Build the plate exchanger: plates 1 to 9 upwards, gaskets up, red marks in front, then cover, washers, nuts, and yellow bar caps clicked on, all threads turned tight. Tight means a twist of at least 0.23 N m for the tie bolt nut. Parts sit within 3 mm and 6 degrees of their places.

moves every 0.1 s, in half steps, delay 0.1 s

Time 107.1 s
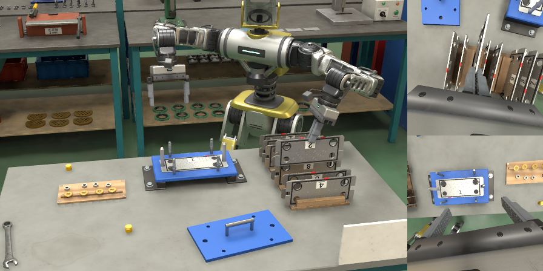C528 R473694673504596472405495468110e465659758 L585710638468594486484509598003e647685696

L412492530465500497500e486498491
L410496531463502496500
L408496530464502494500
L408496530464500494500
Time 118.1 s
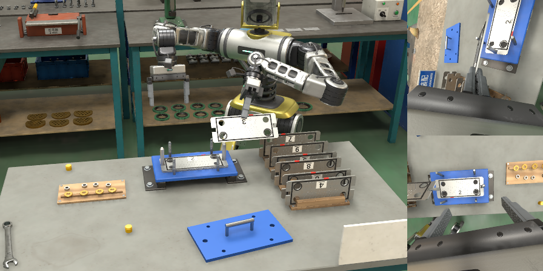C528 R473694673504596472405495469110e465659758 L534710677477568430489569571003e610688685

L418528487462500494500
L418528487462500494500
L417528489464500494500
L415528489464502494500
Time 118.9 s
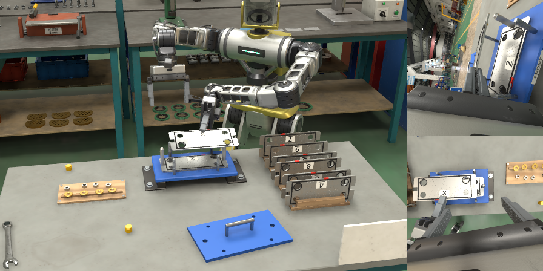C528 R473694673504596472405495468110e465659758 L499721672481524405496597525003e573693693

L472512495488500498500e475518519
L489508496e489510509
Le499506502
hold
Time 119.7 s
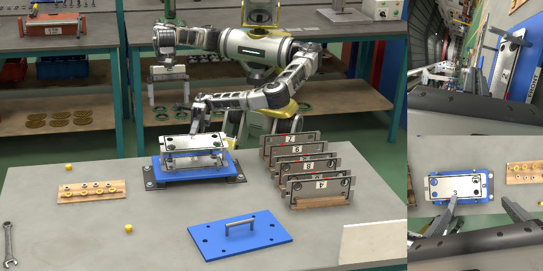C528 R473694673504596472405495468110e465659758 L492724671481514403497599515003e566697698

L502522501
L500528500498500499500
L500534500
L500542500
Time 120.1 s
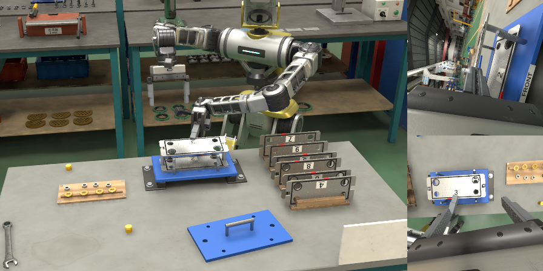C528 R473694673504596472405495468110e465659758 L492728671481513403498599514003e566699699

L501542498
L501538498
L501534498
L501522498
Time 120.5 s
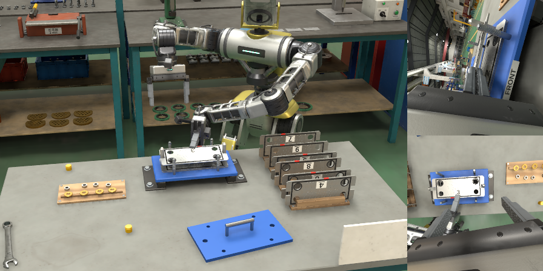C528 R473694673504596472405495469110e465659758 L492737671481513403498599514003e566704701

L503514499501500498510
L501504498500500500506
L500502500
L500500500500500500500
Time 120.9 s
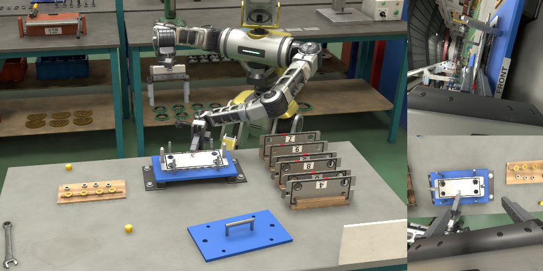C528 R473694673504596472405495468110e465659758 L492740671481514403498599514009e565706702

L499500502
L499500504
L497500508
L497498516
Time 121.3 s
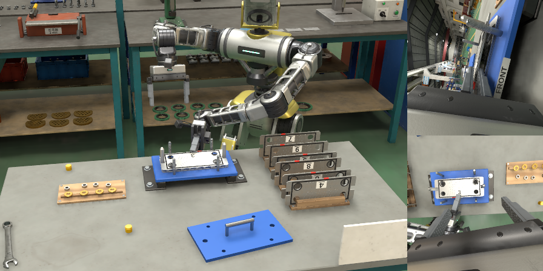C528 R473694673504596472405495468110e465659758 L492741671481514403498599514009e565706702

L499494521e491492503
L500478525
L503460524500500500515
L510440520
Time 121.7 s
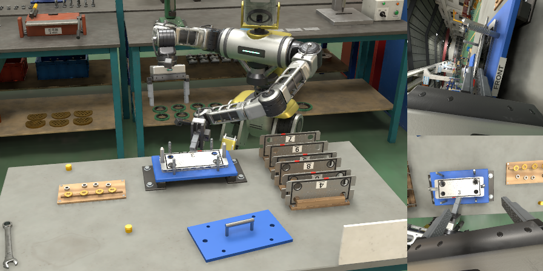C528 R473694673504596472405495468110e465659758 L492737676481514403498599514014e564704702

L522428511504498501500
L535430495510498501500
L549444478516500501500
L566464461524500504500e577468452
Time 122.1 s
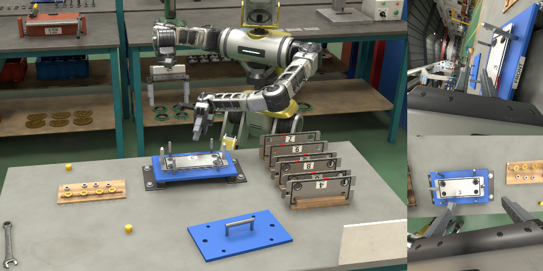C528 R473694673504596472405495468110e465659758 L496725678481517403497598518024e568698697

L580484451530500506500e598476453
L586494444534500507500e613486460
L587498441534500505500e618488470
L587498441536500506500e623486480
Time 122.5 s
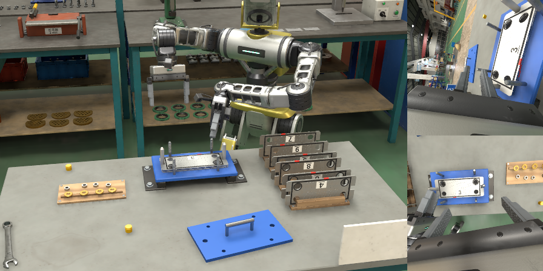C528 R473694673504596472405495468110e465659758 L512720668480536409494592538024e588693687

L589498441536498506500e621482490
L589498441536498506500
L589498443536500506500
L589500443536500506500
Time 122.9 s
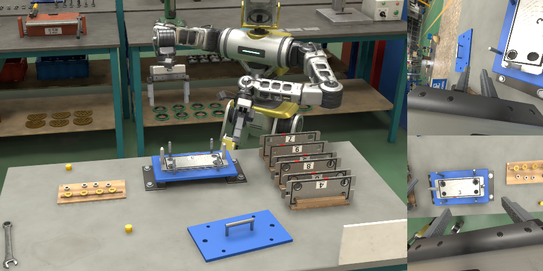C528 R473694673504596472405495468110e465659758 L533720654478561424490577564024e620689686

L589500443536500506500
L588504445536500506500
L588506445534500505500
L588512445536500506500
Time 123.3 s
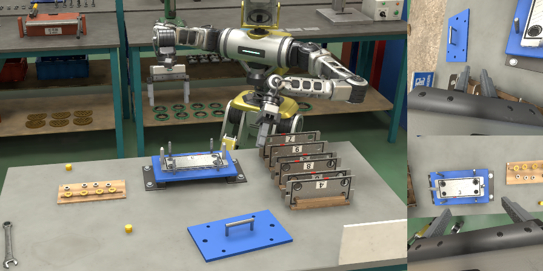C528 R473694673504596472405495468110e465659758 L550720644475576440487559579024e634687690

L588514445536500506500e542488520
L587514447536500506500
L587512447536500506500
L589516447537500504500
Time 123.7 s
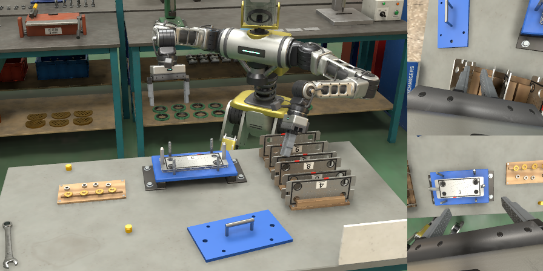C528 R473694673504596472405495468110e465659758 L569722632471588461485536592024e643685694

L587514447535500503500
L577512452530500504500
L566508459526500504500
L548506470520500503500
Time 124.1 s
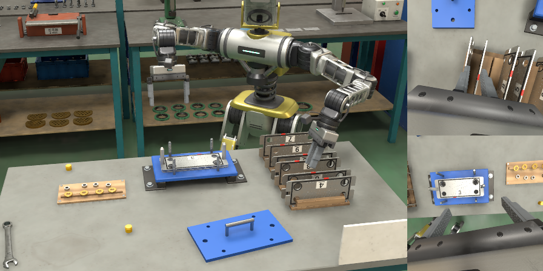C528 R473694673504596472405495469110e465659758 L588725620468594487484508598024e636685691

L530504480512500502500
L515504492
hold
L503500499
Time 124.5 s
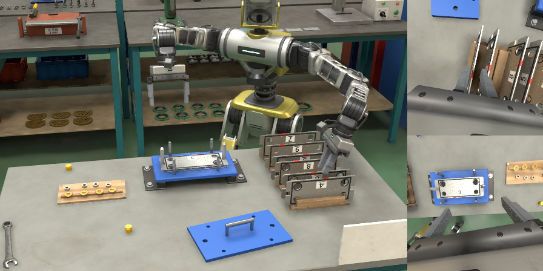C528 R473694673504596472405495469110e465659758 L594726617466594495485500599024e632684689

hold
hold
L500510500
L500520500
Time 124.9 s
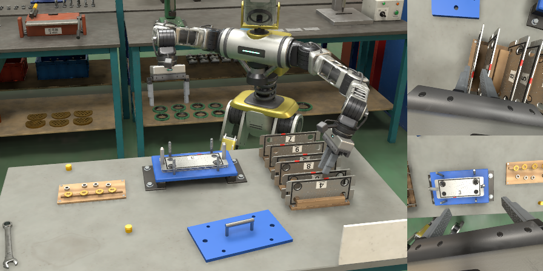C528 R473694673504596472405495468110e465659758 L594726617466594494485501599024e632684689

L500534500
L500540500
L500536500
L500526500
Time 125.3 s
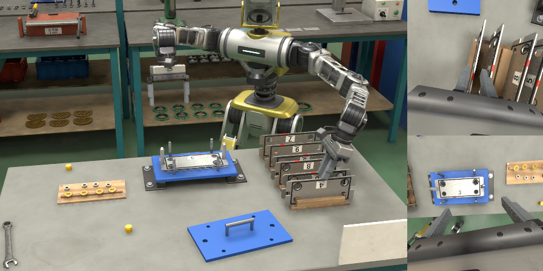C528 R473694673504596472405495468110e465659758 L594732617466594494485501599024e632687689

L500514500
hold
hold
L500500500502500501476
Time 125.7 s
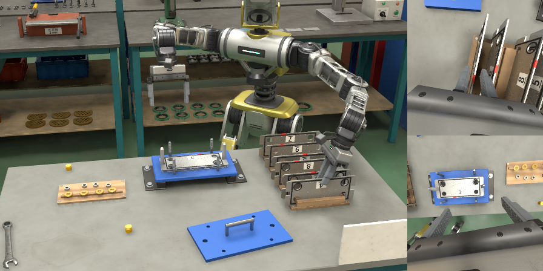C528 R473694673504596472405495468110e465659758 L594736617466594494484501599024e632688689

hold
L498500499500500500500
hold
L500498500
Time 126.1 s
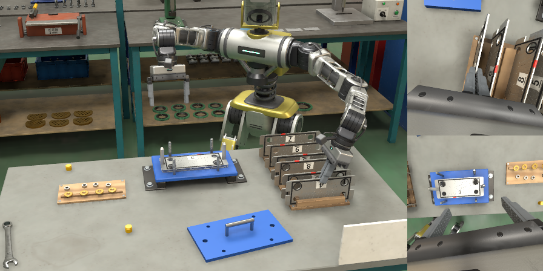C528 R473694673504596472405495468110e465659758 L594736616466594495484500599003e631688689

L500494500
L500486500
L500466500
L500446500e502470501
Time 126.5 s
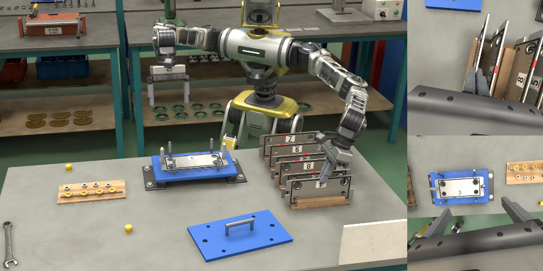C528 R473694673504596472405495468110e465659758 L594734616466594495484500599003e631687689

L499422502
L495408503498500499500
L480414508492500499500
L465430518486500497500
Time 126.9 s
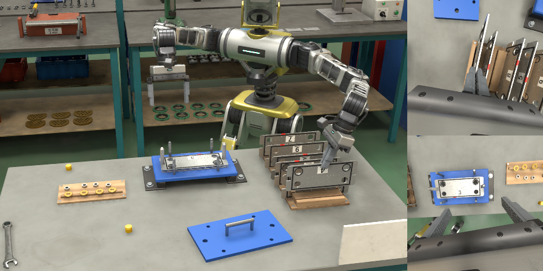C528 R473694673504596472405495468110e465659758 L594720617466594494484501599003e631681688

L444454530478500497500
L423474540470500496500
L413490547466500495500
L406492549466500495500
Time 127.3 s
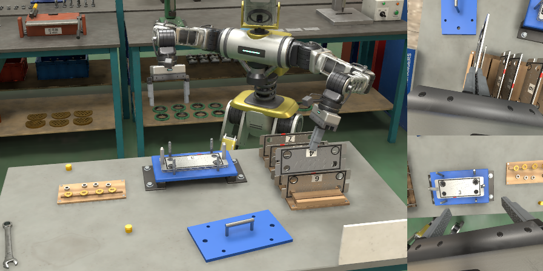C528 R473694673504596473405495468110e465659758 L580709623470592476484520597003e639680692

L403494550464502494500e498500499
L403494552463502496500e487496494
L405496553463502496500
L405500551464500494500
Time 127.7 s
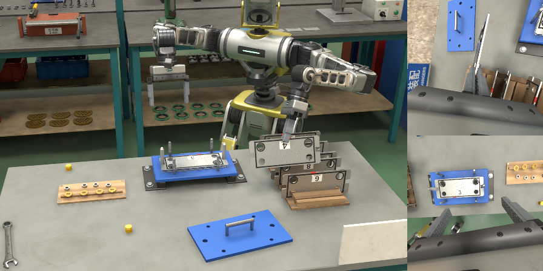C528 R473695673504596473405495469110e465659758 L562708633473585454486543589003e638680691

L406506549464500494500
L408512549464502494500
L410520550464502494500
L410524550463500496500e411514483
